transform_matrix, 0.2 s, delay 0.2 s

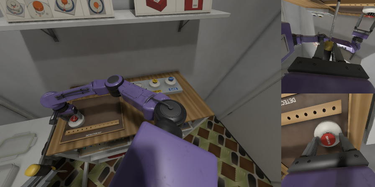R 621 -118 60, 0 0 -100, 76 65 0, 70. L 396 81 193, 0 -100 -6, 100 0 0, 28. Base. Head -62 49. Camera 86 -69 650, 30 -58 -76, -89 -46 0
right matrix: -0.654 0.756 0.000 0.621 0.756 0.654 0.005 -0.118 0.004 0.003 -1.000 0.060; gripper: 0.070
left matrix: -0.004 1.000 0.004 0.396 0.057 0.005 -0.998 0.081 -0.998 -0.004 -0.058 0.193; gripper: 0.028
base: 0.000 0.000 0.000
head: -1.091 0.856

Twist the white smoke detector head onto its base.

right matrix: -0.654 0.756 0.002 0.621 0.756 0.654 0.000 -0.118 -0.001 0.002 -1.000 0.061; gripper: 0.005
left matrix: -0.006 1.000 0.003 0.396 0.057 0.004 -0.998 0.081 -0.998 -0.005 -0.057 0.194; gripper: 0.018
